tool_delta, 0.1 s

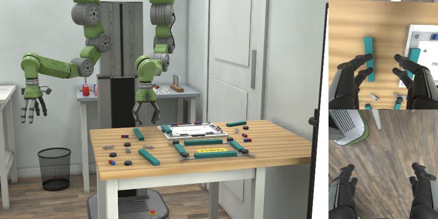R -604 436 1920, 0 100 0, -16 0 -99, 126, tips 18 -74 147, 18 74 147, -18 74 147, -18 -74 147. L -81 447 1884, 2 100 -2, 97 -1 22, 49, tips 19 32 147, 18 -32 147, -18 -32 146, -18 31 147. Base. Camera 509, 0 20 98, 100 0 0

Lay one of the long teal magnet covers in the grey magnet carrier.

R500500500500500500500m500500500 L502460511501503500501t500500500i500499500m500500500r500500500 B500500500
